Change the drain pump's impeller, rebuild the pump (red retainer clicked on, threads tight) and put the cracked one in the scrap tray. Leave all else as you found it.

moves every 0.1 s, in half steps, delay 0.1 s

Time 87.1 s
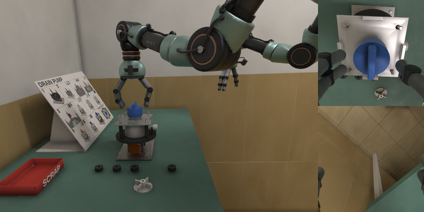C514 R585543515500600500428500431126t500425646i512574647m488574647e639506459 L475543432499600499600501496067t500543645i512458646m488458646e531499376

L502516497
hold
hold
hold
hold
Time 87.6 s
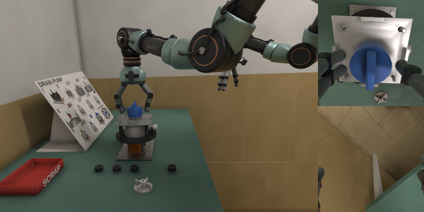C514 R585543515500600500428500431126t500425646i512574647m488574647e639506459 L475547432499600500600501496067t500543645i512458646m488458646e532500376

hold
L501498498
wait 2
Lt500495500i500505500m500505500
hold
Lt500495500i500505500m500505500
Lt500495500i500505500m500505500
Lt500495500i500505500m500505500
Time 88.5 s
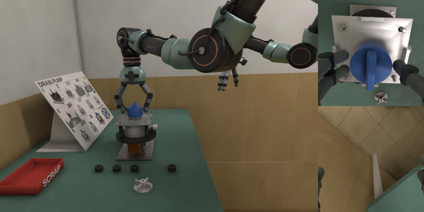C514 R585543515500600500428500431126t500425646i512574647m488574647e639506459 L475547432499600500600501496059t500539645i512462646m488463646e532500376

Lt500495500i500505500m500505500
Lt500495500i500505500m500505500
Lt500501500i500504500m500505500
Lt500499500i500500501m500500501
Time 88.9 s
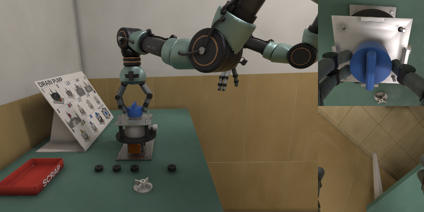C514 R585543515500600500428500431126t500425646i512574647m488574647e639506459 L475547432499600500600501496050t500534646i512467646m488468646e532500376

Lt500488498i500508499m500508499
Lt500475493i500517496m500516496
Lt500466487i500525492m500525492
L500496500
L500490500t500467487i500526492m500526492
L501482498
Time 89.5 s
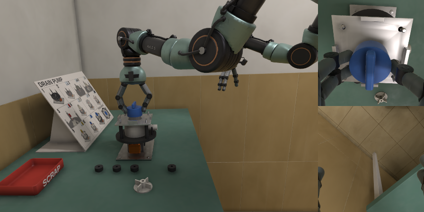C514 R585543515500600500428500431126t500425646i512574647m488574647e639506459 L475546432499600500600501496045t500532645i512469646m488470646e532500376

L501472498t500468488
L501458498502500501500
L502438497508500503500
L502426489511500505500
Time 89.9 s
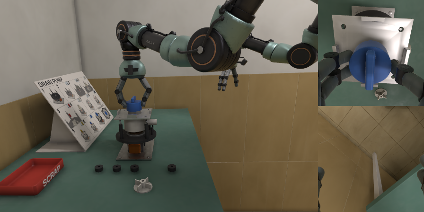C514 R585543515500600500428500431126t500425646i512574647m488574647e639506459 L475540432499600501600501496045t500532645i512469646m488470646e531499376

L503428476513500506500
L501440453513500506500
L500468425510500504500
L496490404
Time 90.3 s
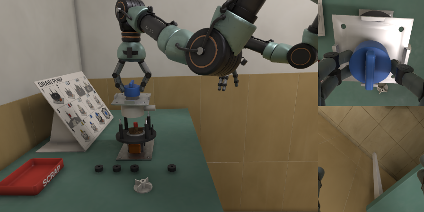C514 R585543515500600500428500431126t500425646i512574647m488574647e639506459 L475526425494599510600506496045t500532645i512469646m488470646e529501369

L491498393497500498500
L482504392493500496500
L472510400493500496500
L461512403493500496500
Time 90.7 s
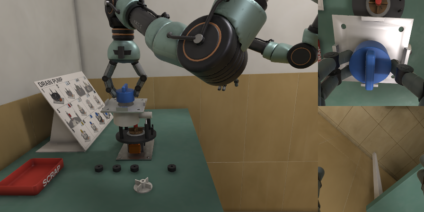C514 R585543515500600500428500431126t500425646i512574647m488574647e639506460 L472527402495600508600505496045t500532645i512469646m488470646e522500344

L455514406495500497500
L455516406496500500500
L456516404496500500500
L456518407495500497500
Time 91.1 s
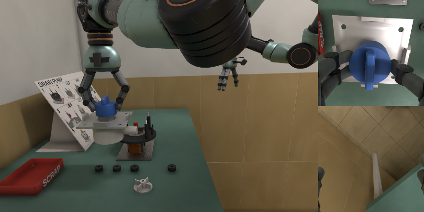C514 R585543515500600500428500431126t500425646i512574647m488574647e639506460 L462532381497600504600503496045t500531645i512469646m488470646e515489321

L460522416
L467538435496500500500
L482564461
L494584482
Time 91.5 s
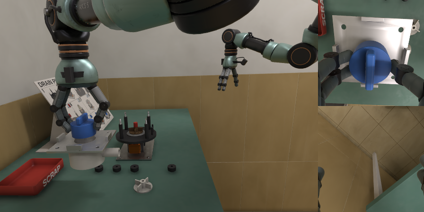C514 R585543515500600500428500431126t500425646i512574647m488574647e639506460 L453540365499600501600501495045t500531645i512469646m488470646e512479310

L502590497
L504582500497500501500
L506562501
L503534502
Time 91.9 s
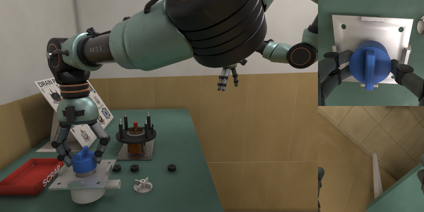C514 R585543515500600500428500431126t500425646i512574647m488574647e638506460 L453559364500600500600500496045t500531645i512469646m488470646e517489317

hold
hold
hold
hold
hold
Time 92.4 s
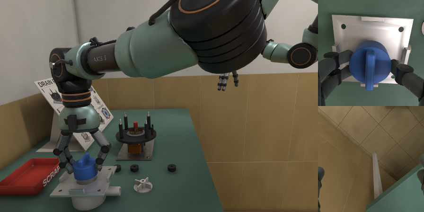C514 R585543515500600500428500431126t500425646i512574647m488574647e638506460 L453563364499600500600501495045t500532645i512469646m488470646e518491319

hold
L504496500
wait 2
R481492493502482501500t500503500i500497500m500497500 Lt500474492i500522494m500521494
R455484486502462504500t500512500i500489500m500489500 Lt500490498i500509499m500508499
R429476477502442504500i500488500m500488500 L502490501t500501500i500499500m500499500
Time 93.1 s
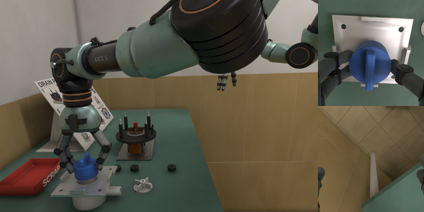C514 R582542514499600501435500424126t500427646i512572647m488572647e637506459 L453563364499600500600501496046t500532645i512469646m488470646e518491319

R411470473504428505500t500510499i500489499m500489499 L502480501t500502500i500498500m500498500
R400466468503420507500t500507499i500490499m500490499 L501466498t500502500i500497500m500497500
R398464467502414508500t500506500i500489500m500489500 L503456502501500498500t500503500i500496500m500496500
R397464469499414509500t500506500i500488500m500488500 L510470522507502497500t500511500i500490500m500489500
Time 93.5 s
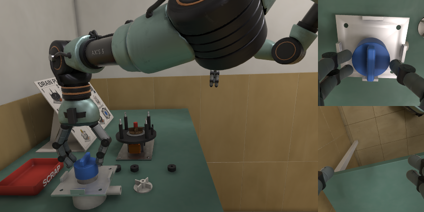C514 R561536508495600501485500401099t500440645i512556646m488556646e620503454 L453558364499600500600501495051t500535645i512466647m488467647e518490318

R399466470499416509500t500506500i500487500m500487500 L515492547514506497500t500518500i500482500m500481500
R402468472499418509500t500508500i500488500m500488500 L523500577524510496500t500523500i500477500m500476500
R410470475497424508500t500508500i500488500m500488500 L528500602531514496500
R428474479496440507500t500509500i500488500m500488500 L530494611534516495500
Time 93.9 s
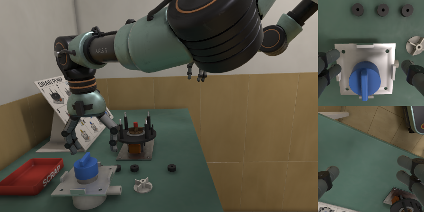C514 R538529501490599495547500412077t500448646i512542647m488542647e603493453 L456556378503599513599499490092t500555646i512446647m488446647e518491320

R451480484497458505500t500509500i500488500m500488500 L532486612535516496500
R477488491498478503500t500509500i500488500m500488500 L534480613536514499500
Rt500509500i500488500m500488500 L535474611534514498500t500501500
Rt500512500i500489500m500489500 L533468610534514498500
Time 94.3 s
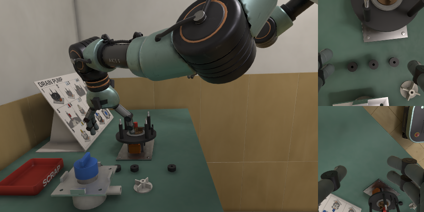C514 R528525498490599490569499428052t500459646i512528647m488528647e596485456 L463553403508592538598500478103t500560645i512440647m488440647e520496329

R504498500502500501500t500512500i500495500m500495500 L532464607536512499500
Rt500512500i500496500m500496500 L534458605536512499500
Rt500512500 L534454601533512499500
R503498499t500510497i500490497m500490497 L535450599534512502500
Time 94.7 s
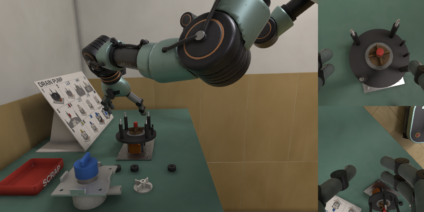C514 R529525498490599491569500428031t500473646i512520647m488520647e596485455 L470545427514579559595506469104t500561645i512440647m488440647e522500340

Rt500503500i500499500m500499500 L535444599535510500500
Rt500507498i500495499m500495499 L535440595533510499500
Rt500518494i500489496m500489496 L535436592534510502500
Rt500500501i500503501m500503501 L534436582531508503500
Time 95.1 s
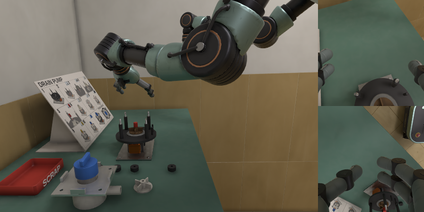C514 R529525498490599491569500428017t500481644i512515646m488515646e596485455 L477532450519562576592515464104t500561645i512440647m488440647e525502351

L531440571529508502500
L523454550521506501500
L516468531513502501500
L510484514507502500500
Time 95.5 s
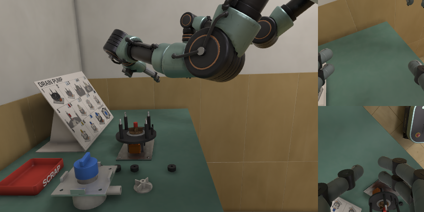C514 R529525498490599491569500428021t500480645i512518647m488518647e596485455 L482521464523547585590523463104t500561645i512440647m488440647e527502359

L505494503
hold
hold
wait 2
R506496499
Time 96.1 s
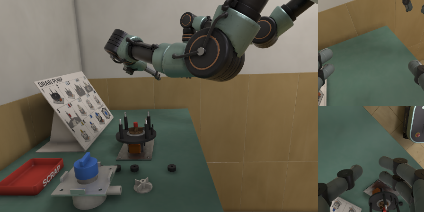C514 R529525498490599490569500428022t500480645i512519647m488519647e596485455 L483520465523545586590524463104t500561645i512440647m488440647e528502361

hold
hold
hold
B500500503
B500499512
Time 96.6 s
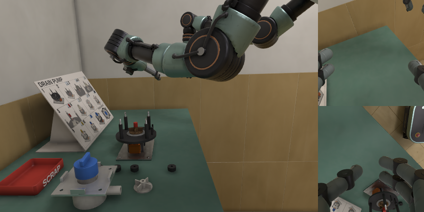C514 R529525498490599491569500428022t500480645i512519647m488519647e596485455 L483520465523545586590524463104t500561645i512440647m488440647e528502361

B501498526
B502497539
B502497550
B503496558
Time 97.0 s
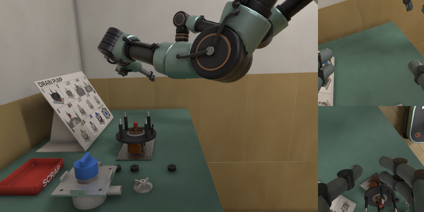C514 R518525490491599489575500434022t500480645i512519647m488519647e590485454 L476520453515545588593524472104t500561645i512440647m488440647e529502355

B503495565
B503495572
B503495574
B504495573
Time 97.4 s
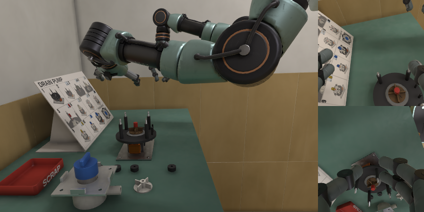C514 R497525470493599488587500451022t500480645i512519647m488519647e576485449 L464520424497545589597524491104t500561645i512440647m488440647e536502340

B503495570
B503496562
B502496555
B502497545
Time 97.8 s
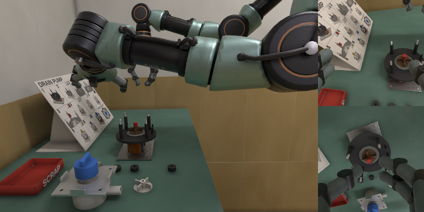C514 R481525445496599487595500470022t500480645i512519647m488519647e562485441 L457520393479545587597524511104t500561645i512440647m488440647e546502325

B501498533
B501499520
hold
hold
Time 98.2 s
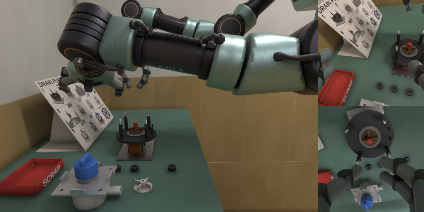C514 R476525433497599487598500479022t500480645i512519647m488519647e556485435 L457520380471545584595524520104t500561645i512440647m488440647e552502319

hold
hold
hold
hold
R503500499 L503500499
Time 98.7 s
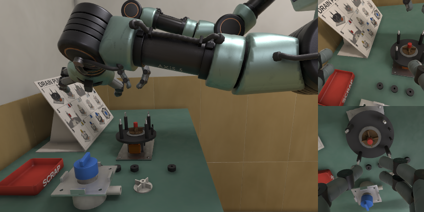C514 R476525434497599486598500478022t500480645i512519647m488519647e556485435 L457520381471545584595524519104t500561645i512440647m488440647e552502319

R502512501e496510502 L502512501e496512502
R503528502e496528502 L503528502e496530502
R503540502e498540503 L503540502e496540502
R502542501e498540503 L502542501e496540502
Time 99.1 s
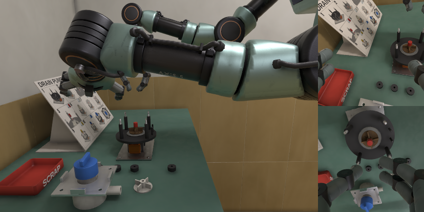C514 R476529434497599486598500478022t500480645i512519647m488519647e556489435 L457523381471545584595524519104t500561645i512440647m488440647e552505319

R502536501e496536502 L502536501e496538502
R503524499e496528502 L503524499e496530502
hold
hold
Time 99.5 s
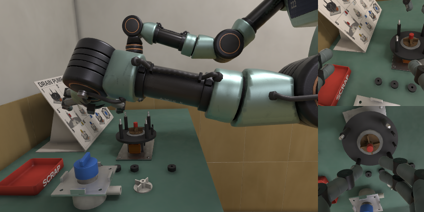C514 R476537434497599486598500478022t500480645i512519647m488519647e556497435 L457532381472545584595524519104t500561645i512440647m488440647e552514319

R503498502
hold
hold
R502516497 L503506525
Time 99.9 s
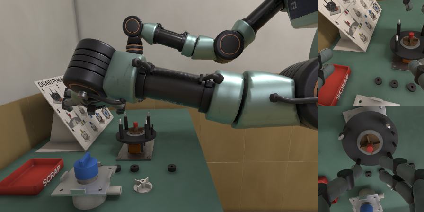C514 R476537434497599486598500478022t500480645i512519647m488519647e556497435 L457532380471545584595524519104t500561645i512440647m488440647e552514319

R500534493500502500500 L502512553
R498546492 L503518579
R498550492 L504524596
R500544493 L506534605
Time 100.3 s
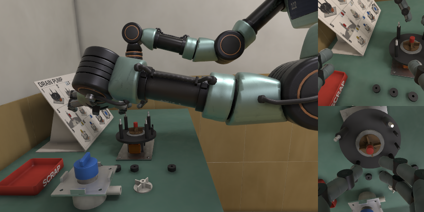C514 R476544432497599487597500478022t500480645i512519647m488519647e556498435 L457535391472545585595524519104t500561645i512440647m488440647e552515327

R501532494 L507542603500500500500
R502514497499498502500 L506554586
L505564569
R503498499 L505556545
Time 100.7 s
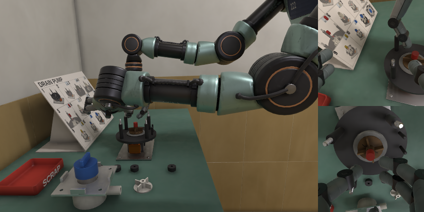C514 R475551431497599486598500478022t500480645i512519647m488519647e557498435 L458545413472545585595523519104t500561645i512440647m488440647e552513343

L505540526
L503520511
hold
hold
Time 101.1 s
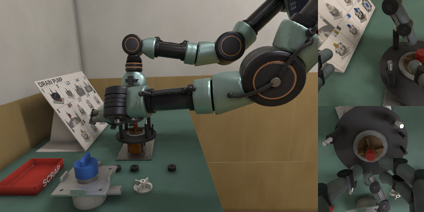C514 R475551431497599486598500478022t500480645i512519647m488519647e557499435 L458554420472545585595524519104t500561645i512440647m488440647e549511348

hold
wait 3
R501498498 L501498498
hold
hold
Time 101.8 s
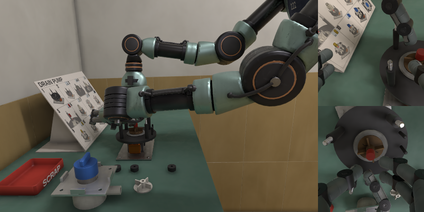C514 R475551431497599486598500478022t500480645i512519647m488519647e557498435 L458554420472545585595524519104t500561645i512440647m488440647e549511348

hold
R502506501 L506506506
R502516501 L507516511
R503518502 L506520513
R504518500501502498500 L504520512
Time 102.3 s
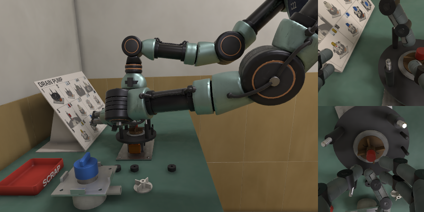C514 R475553431497599486598500478022t500480645i512519647m488519647e557498435 L458556421472545585595523519104t500561645i512440647m488440647e549510348

R503520499 L505522508
R502518501 L503524502501500498500
R502516501 L503524499
R503512499 L501520498
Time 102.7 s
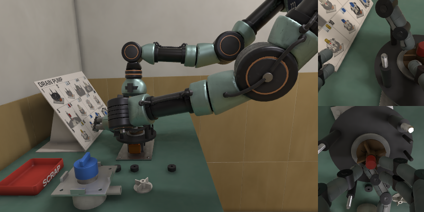C514 R475558431497599487597499478022t500480645i512519647m488519647e556498436 L459562423472545585595523519104t500561645i512440647m488440647e547508349

R502508501 L505522496
hold
R499502502
hold
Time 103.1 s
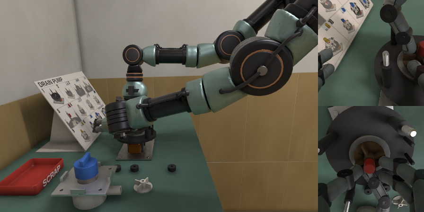C514 R475560431497599487597500478022t500480645i512519647m488519647e556498436 L459562423473544586596520520103t500560645i512440647m488440647e544506349

hold
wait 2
Lt500501501
R497500501
hold
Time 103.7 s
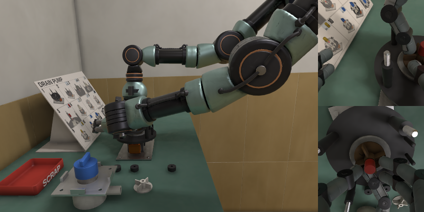C514 R475560431497599487597500478022t500480645i512519647m488519647e556498436 L458562423473544586596520520103t500561645i512440647m488440647e543506349

Lt500502500
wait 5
Rt500505500i500495500m500495500
hold
Rt500505500i500495500m500495500 Lt500501499
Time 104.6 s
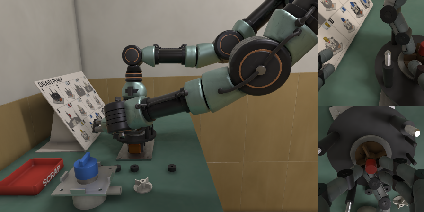C514 R475560431497599487597500478021t500481646i512518647m488518647e556497437 L458562423473544586596520520104t500561646i512440647m488440647e543506349

Rt500505500i500495500m500495500
Rt500505500i500495500m500495500
R502500501t500505500i500497500m500495500 L507518497
Rt500499500i500500499m500494500
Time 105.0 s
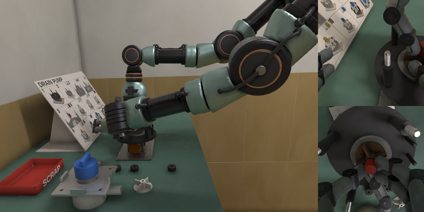C514 R475560431497599487597500478009t500486646i512513647m488512647e556497437 L458562423473544586596520520104t500561645i512440647m488440647e543506349

Rt500499499m500494500
Rt500509496i500492497m500495497
Rt500525487i500480492m500485491
Rt500537476i500470484m500475484 Lt500501501
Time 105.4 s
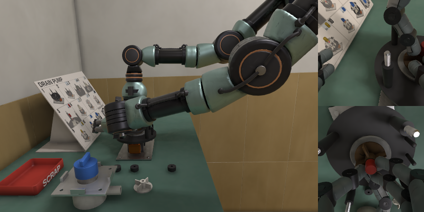C514 R475560431497599487597500478006t500487645i512513647m488506647e556498437 L458562423473544586596520520104t500561645i512440647m488440647e544506349

Rt500538472i500466480m500476484
Rt500536474i500465480m500482489 Lt500501501
Rm500485490
Rt500534475
hold
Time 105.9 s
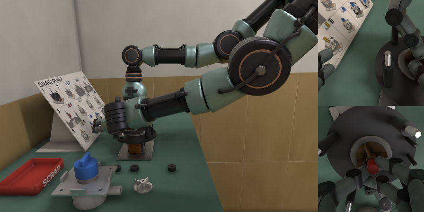C514 R475560431498599487597499478000t500492644i512513647m488494640e556497437 L458562423473544586596519520105t500562646i512440647m488440647e544506349

hold
R502494501 Lt500500501
R502490501 Lt500500501
R500484500 Lt500499500
R500478500
R502474501t500532477i500462477
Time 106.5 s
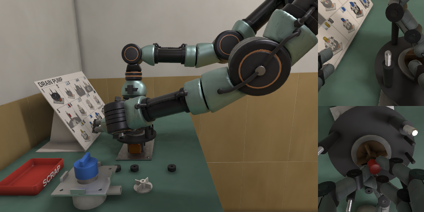C514 R475558431497599487597499478000t500494643i512514648m488494640e556498437 L458562423474544586596519520104t500562646i512440647m488440647e544506349

R502472501
R500464500
R498458499t500530479i500461476
R500472500
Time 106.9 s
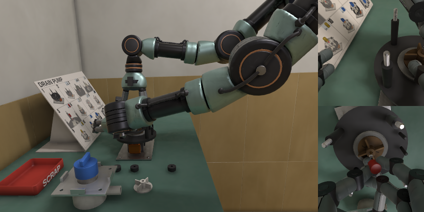C514 R475551431497599487597500478000t500494642i512515648m488494640e556498436 L458562423473544586596519520104t500561645i512440647m488440647e544506349

hold
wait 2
Ri500460475
hold
R497500501
